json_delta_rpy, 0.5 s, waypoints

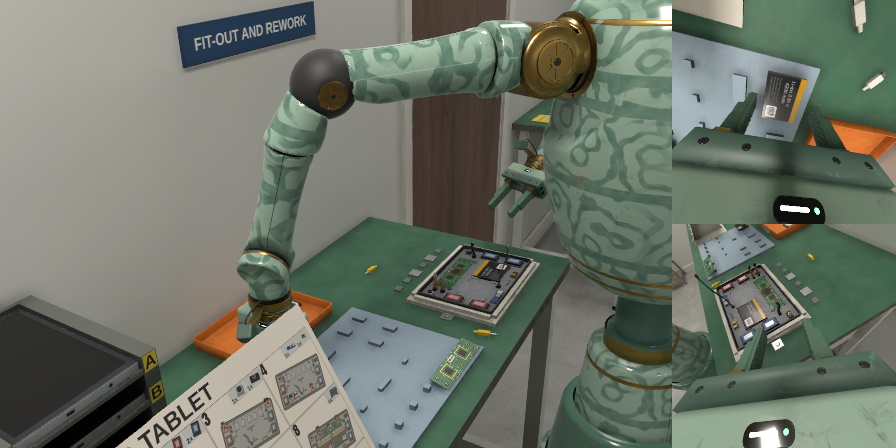R 454 28 105, -27 82 -51, 95 31 0, 50. L 84 653 59, 0 0 -100, 76 65 0, 72. Base. Camera -778 769 717, 88 -23 -41, -28 -96 -5

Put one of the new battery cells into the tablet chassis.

{"right": {"position": {"x": 0.0, "y": -0.4, "z": 0.0}}, "left": {"position": {"x": 0.6, "y": -1.9, "z": -32.1}, "rotation": {"roll": 0.1, "pitch": 0.1, "yaw": -0.1}}, "base": {"forward": 0.2, "left": 0.0, "turn_left": 0.0}}
